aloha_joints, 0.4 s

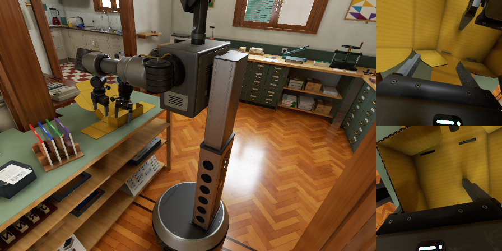R joints 81 0 -114 66 -49 7 70, 556 24 817, 0 28 -96, 100 -2 0, 109. L joints 90 5 -117 63 -61 4 60, 645 111 883, 16 0 -99, -99 1 -16, 89. Torso joints 775. Base. Camera -362 818 1479, 40 -76 -52, -87 -49 5
[1.576, 0.092, -2.043, 1.098, -1.070, 0.076, 1.055, 0.81, 1.417, 0.003, -1.994, 1.157, -0.862, 0.127, 1.229, 0.99, 0.775, 0.000, 0.000, 0.000]

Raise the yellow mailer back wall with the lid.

[1.573, 0.007, -2.080, 0.896, -1.210, 0.373, 0.929, 0.80, 1.396, -0.029, -2.012, 1.057, -0.871, 0.216, 1.186, 1.00, 0.774, 0.000, 0.000, 0.000]
